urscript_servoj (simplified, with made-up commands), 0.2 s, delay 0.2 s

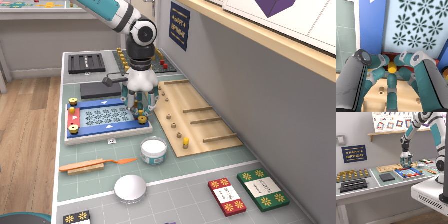R joints 12 19 106 1 55 -40, 558 -101 37, 0 1 -100, 88 47 1, 26, tips 0 -21 146, 19 -6 145, 12 17 146, -12 17 146, -19 -7 146. Torso joints 505. Base. Camera 230 -668 462, 51 66 -55, 81 -58 6
servoj([0.2053, 0.3328, 1.8437, 0.0114, 0.9637, -0.7008])
rq_move(214)
set_thumb([0.000, -0.021, 0.146])
set_index([0.019, -0.006, 0.145])
set_middle([0.012, 0.017, 0.146])
set_ring([-0.012, 0.017, 0.146])
set_little([-0.019, -0.007, 0.146])
set_torso([0.505])
set_base([0.000, 0.000, 0.0000])

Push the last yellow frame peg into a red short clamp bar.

servoj([0.2092, 0.3239, 1.8345, 0.0114, 0.9824, -0.7045])
rq_move(208)
set_thumb([0.000, -0.022, 0.147])
set_index([0.020, -0.007, 0.146])
set_middle([0.013, 0.019, 0.146])
set_ring([-0.013, 0.018, 0.146])
set_little([-0.020, -0.007, 0.146])
set_base([0.000, 0.000, -0.0002])
